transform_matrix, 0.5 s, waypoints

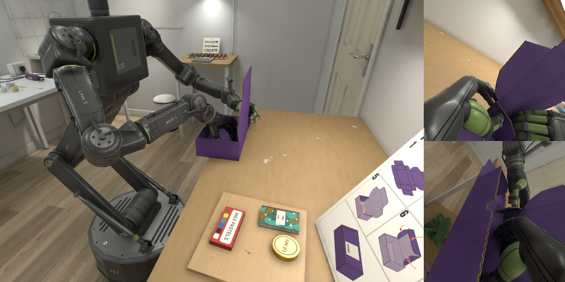R 481 -35 795, 43 -6 -90, 23 97 4, 81, tips 10 -2 124, 18 94 125, 4 94 125, -13 94 122, -28 96 107. L 523 103 836, 4 -97 -24, -100 -4 -3, 23, tips 16 -30 122, 23 -68 124, 6 -68 124, -9 -40 61, -22 -39 56. Base. Camera 636 -812 1241, -24 84 -48, 97 26 -1
right matrix: -0.876 0.229 0.426 0.481 0.223 0.973 -0.063 -0.035 -0.428 0.040 -0.903 0.795; gripper: 0.081; thumb: 0.010 -0.002 0.124; index: 0.018 0.094 0.125; middle: 0.004 0.094 0.125; ring: -0.013 0.094 0.122; little: -0.028 0.096 0.107
left matrix: -0.023 -0.999 0.045 0.523 -0.245 -0.038 -0.969 0.103 0.969 -0.033 -0.244 0.836; gripper: 0.023; thumb: 0.016 -0.030 0.122; index: 0.023 -0.068 0.124; middle: 0.006 -0.068 0.124; ring: -0.009 -0.040 0.061; little: -0.022 -0.039 0.056
base: 0.000 0.000 0.000

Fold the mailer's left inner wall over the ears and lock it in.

right matrix: -0.883 0.228 0.409 0.481 0.219 0.973 -0.069 -0.037 -0.414 0.029 -0.910 0.782; gripper: 0.079; thumb: 0.015 0.001 0.125; index: 0.021 0.094 0.126
left matrix: -0.007 -0.997 0.073 0.514 -0.246 -0.069 -0.967 0.201 0.969 -0.025 -0.245 0.845; gripper: 0.031; thumb: 0.015 -0.025 0.124; index: 0.023 -0.069 0.125; middle: 0.006 -0.069 0.125; ring: -0.009 -0.040 0.066; little: -0.022 -0.039 0.059
